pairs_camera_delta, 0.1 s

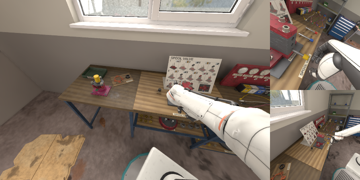R 354 161 651, 4 54 84, 98 14 -13, 28, tips 21 42 176, 34 91 178, 9 92 178, -14 57 94, -31 55 84. Base. Camera 687, 0 -69 -73

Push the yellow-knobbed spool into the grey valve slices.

position x=+1 y=-1 z=+11 rotation rx=-0.3 ry=-0.1 rz=+0.1 grip=-1 thumb thumb_x=+0 thumb_y=+0 thumb_z=+0 index index_x=+0 index_y=+0 index_z=+0 middle middle_x=+0 middle_y=+0 middle_z=+0 ring ring_x=+0 ring_y=+0 ring_z=+0 little little_x=+1 little_y=+0 little_z=+0 | base forward=+0 left=+0 turn_left=+0.0
